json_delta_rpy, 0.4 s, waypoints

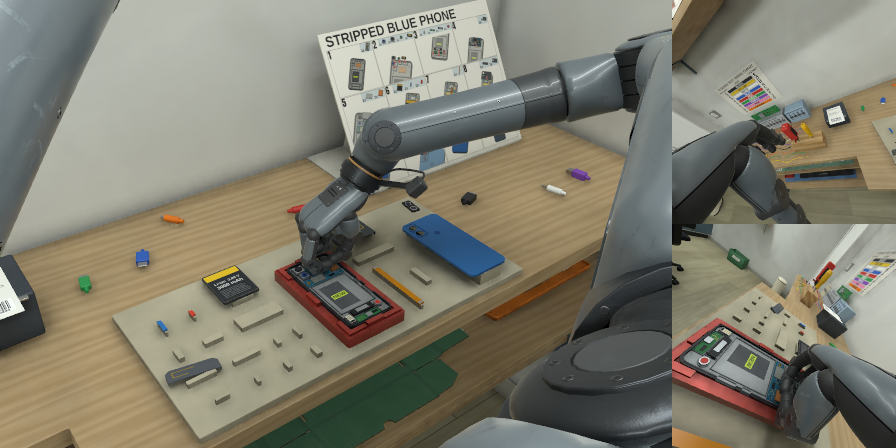R 501 -348 31, 1 -1 -100, 61 79 0, 0, tips 18 40 105, 24 51 106, 6 44 67, -13 40 59. L 515 195 446, 0 0 -100, -100 0 0, 96, tips 17 13 122, 29 -106 123, 6 -107 125, -18 -107 121. Base. Camera 125 413 662, 36 -76 -55, -90 -43 1

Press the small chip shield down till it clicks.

{"right": {"position": {"x": 3.8, "y": 5.2, "z": 13.3}, "rotation": {"roll": -0.2, "pitch": 0.3, "yaw": 0.1}, "thumb": {"thumb_x": 0.0, "thumb_y": -5.0, "thumb_z": 3.0}, "index": {"index_x": 1.0, "index_y": 7.0, "index_z": 3.0}, "middle": {"middle_x": 0.0, "middle_y": 0.3, "middle_z": 7.8}, "ring": {"ring_x": 0.0, "ring_y": 0.0, "ring_z": 7.0}}, "left": {"position": {"x": 1.6, "y": -1.5, "z": 0.1}, "rotation": {"roll": 0.0, "pitch": 0.1, "yaw": 0.0}}, "base": {"forward": 0.0, "left": -0.1, "turn_left": 0.0}}
